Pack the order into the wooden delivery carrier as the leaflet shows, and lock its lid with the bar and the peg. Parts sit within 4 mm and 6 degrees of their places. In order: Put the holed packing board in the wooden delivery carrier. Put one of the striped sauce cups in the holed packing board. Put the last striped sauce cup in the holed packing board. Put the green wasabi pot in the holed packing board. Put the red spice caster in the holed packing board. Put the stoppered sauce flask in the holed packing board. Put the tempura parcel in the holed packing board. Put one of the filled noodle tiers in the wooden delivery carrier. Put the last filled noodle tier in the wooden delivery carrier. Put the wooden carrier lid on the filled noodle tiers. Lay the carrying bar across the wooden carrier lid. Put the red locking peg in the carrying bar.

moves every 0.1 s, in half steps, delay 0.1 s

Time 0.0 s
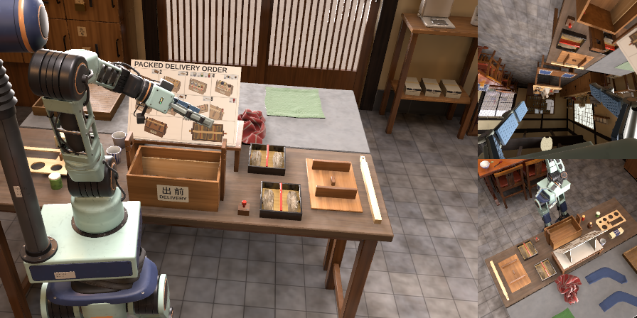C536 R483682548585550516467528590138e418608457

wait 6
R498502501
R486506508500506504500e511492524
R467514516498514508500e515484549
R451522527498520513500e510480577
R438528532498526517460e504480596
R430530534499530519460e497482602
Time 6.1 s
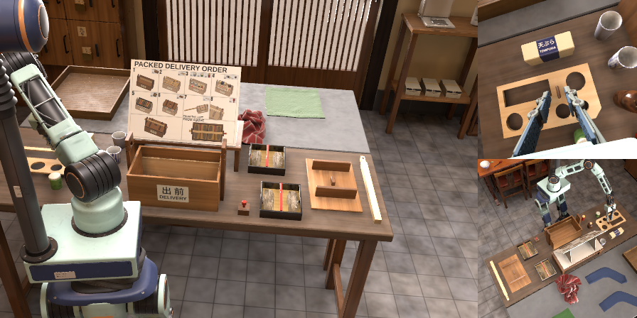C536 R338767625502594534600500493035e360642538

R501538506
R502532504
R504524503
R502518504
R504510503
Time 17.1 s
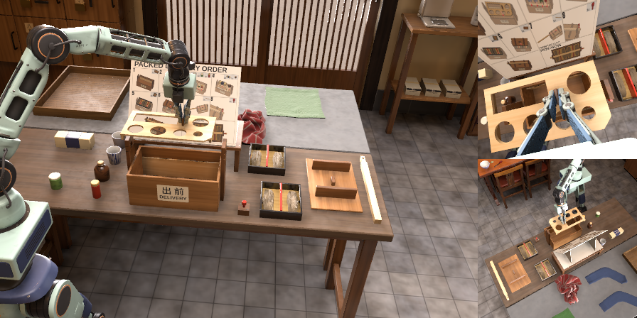C536 R464712595501594534600502493007e385623531

R518572495
R504580500500500500500e518524520
R500574500e515524519
R500566500
R499552498
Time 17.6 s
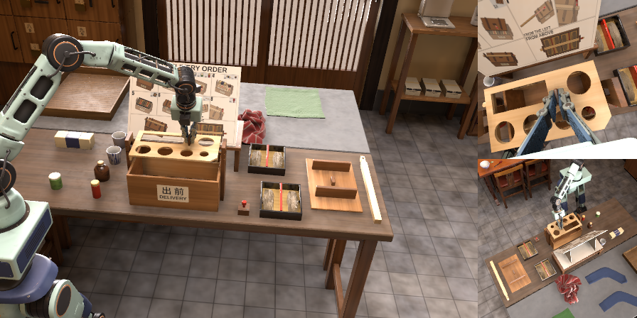C536 R467732594501594535600501493007e392630535

R499540498
R500530500
R500520500
R500508500
hold
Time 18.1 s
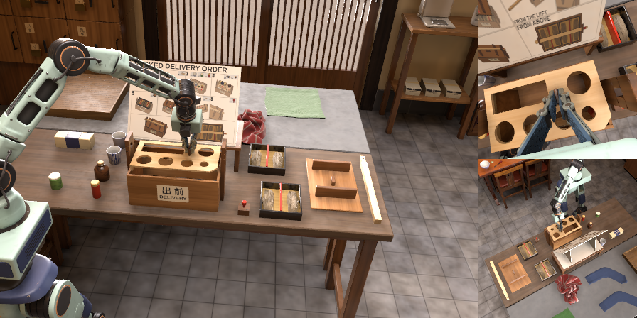C536 R467741594501594535600501493007e395633537

hold
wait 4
R499504498
R501510497
R500512496498500501500
R500512496
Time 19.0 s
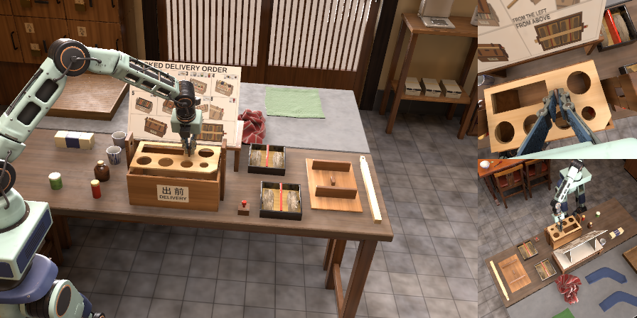C536 R467742594502594535600501493007e395634537

R501512497
R501512497
R500514500
R500518500
R500518500
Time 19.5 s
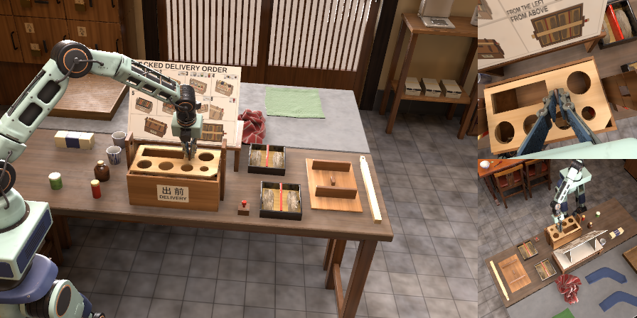C536 R467746593501594534600501493007e397635538

R500514500
hold
hold
hold
R500512500
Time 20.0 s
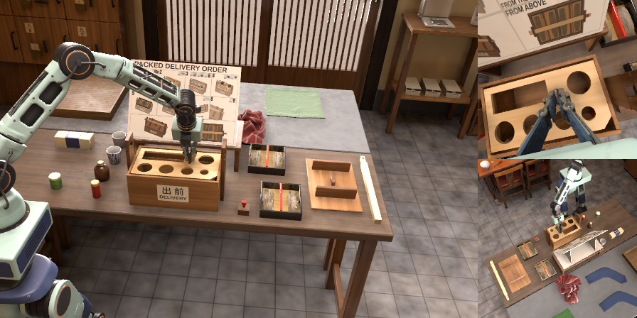C536 R467749593501594534600501493007e397637538

R500524500
R500528500
R499524498
R499522498
R500518500
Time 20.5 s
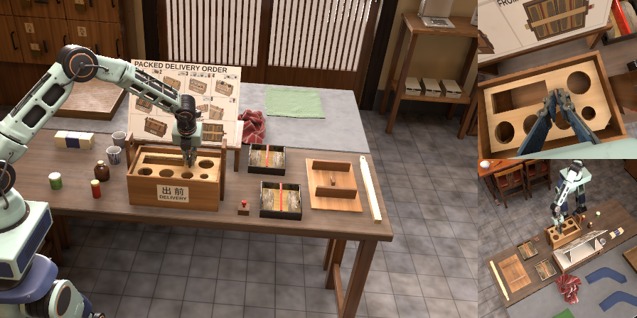C536 R467755593501594534600501493007e400639539

R500516500
R500514500
R500514500
R500514500
hold
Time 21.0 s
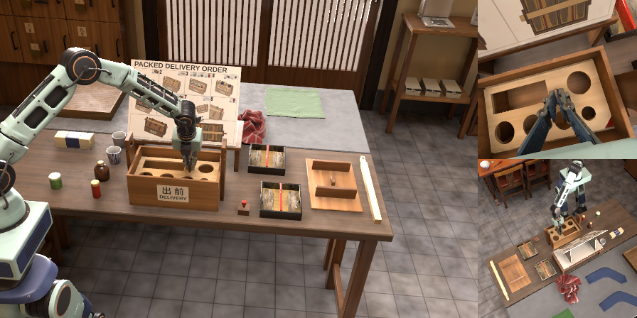C536 R467759593501594534600501493007e401641540

hold
hold
hold
R500516500
R500532500
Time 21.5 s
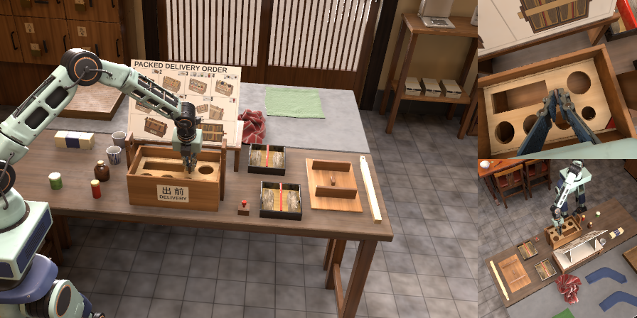C536 R467760593501594534600501493007e401641540

R500540500
R499538498
R500534500e506518511
R499530498
R500524500
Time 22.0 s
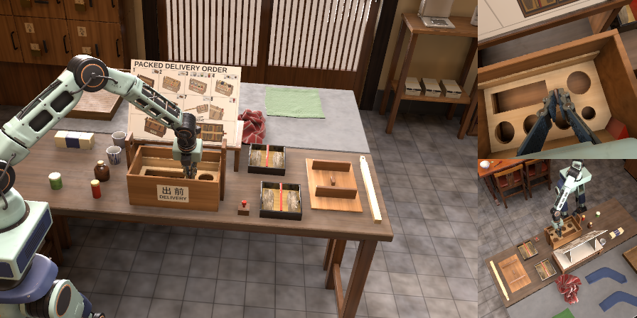C536 R467770593501594534600501493007e404647541

R500518500
R500514500
R500510500
hold
R499504498500500500515
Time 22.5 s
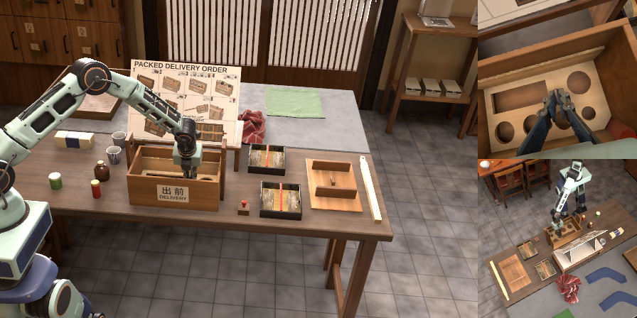C536 R467774593501594534600501493007e406649542

hold
hold
hold
hold
hold
R499476498
